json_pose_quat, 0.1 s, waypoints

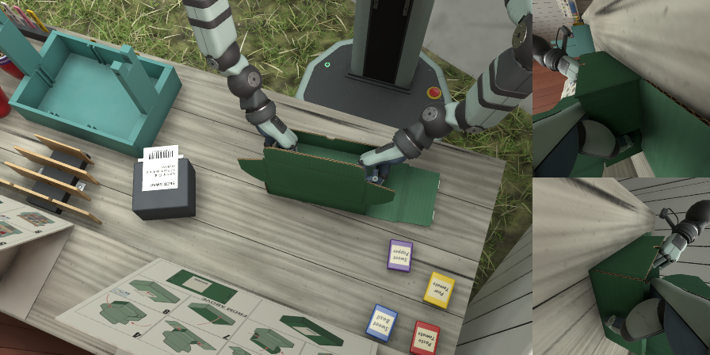R 526 -97 26, 62 -2 -79, -6 100 -8, 7, tips 16 29 104, 19 49 103, 5 49 102, -10 42 54. L 523 107 28, 76 7 -64, -12 99 -4, 0, tips 13 -35 104, 18 -45 105, 7 -45 105, -8 -36 47. Base. Camera 920 149 1111, -30 -22 -93, -36 93 -10
{"right": {"position": [0.526, -0.097, 0.026], "rotation": [0.325, -0.042, 0.944, -0.027], "gripper": 0.007, "thumb": [0.016, 0.029, 0.104], "index": [0.019, 0.049, 0.103], "middle": [0.005, 0.049, 0.102], "ring": [-0.010, 0.042, 0.054]}, "left": {"position": [0.523, 0.107, 0.028], "rotation": [0.424, -0.065, 0.903, 0.009], "gripper": 0.000, "thumb": [0.013, -0.035, 0.104], "index": [0.018, -0.045, 0.105], "middle": [0.007, -0.045, 0.105], "ring": [-0.008, -0.036, 0.047]}, "base": [0.000, 0.000, 0.000]}

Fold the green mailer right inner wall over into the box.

{"right": {"position": [0.528, -0.100, 0.016], "rotation": [0.388, -0.033, 0.921, -0.012], "gripper": 0.000, "thumb": [0.013, 0.049, 0.095], "middle": [0.005, 0.048, 0.101], "ring": [-0.009, 0.039, 0.051]}, "left": {"position": [0.523, 0.106, 0.026], "rotation": [0.425, -0.062, 0.903, 0.008], "gripper": 0.001, "thumb": [0.018, -0.056, 0.094], "index": [0.017, -0.035, 0.101], "middle": [0.004, -0.033, 0.099], "ring": [-0.008, -0.036, 0.048]}, "base": [0.000, 0.000, 0.001]}
